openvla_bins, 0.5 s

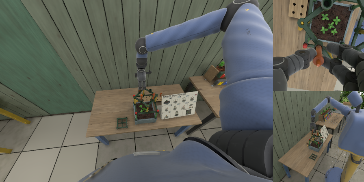R 36 -41 816, 0 64 77, 22 75 -63, 10, tips 0 -15 177, 15 24 178, -15 12 179. Base. Camera 1036, 0 -65 -76

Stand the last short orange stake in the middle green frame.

128 129 128 128 128 128 52 128 121 129 128 128 128 128 139 129 128 128 128
